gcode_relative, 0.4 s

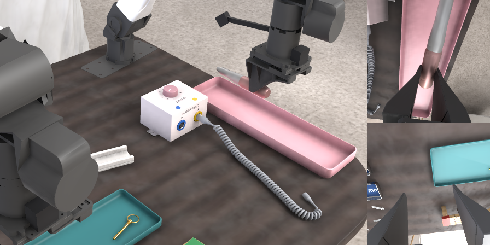R 399 -294 117, -4 3 -100, 6 100 3, 75. L 422 293 79, 1 0 -100, 14 99 0, 23. Camera 838 -577 635, -46 68 -57, 80 59 7

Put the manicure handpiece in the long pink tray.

T1 G91 G1 X0.0 Y-0.1 Z0.0
T2 G91 G1 X-1.9 Y-0.4 Z-41.8 A-0.1 B0.5 C0.0 S13.0
